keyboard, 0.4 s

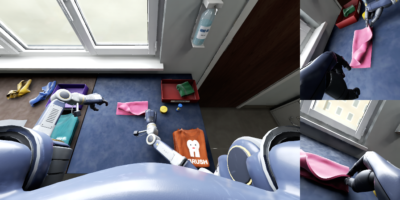R -28 743 319, -22 76 61, 9 -60 79, 0, tips 14 40 124, 16 53 126, 6 45 63, -10 43 56, -22 42 51. L -325 654 319, 1 100 0, -84 1 -54, 32, tips 15 -15 124, 15 -79 125, 7 -44 75, -10 -41 66, -21 -39 59. Base. Head 0 60. Camera 777, 0 87 50, 100 0 0

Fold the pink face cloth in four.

R> r8 w4 k2 L> r1 w1 k1 q2 l2 x9 thumb 0 -5 0 index 0 4 0 middle 0 0 -1
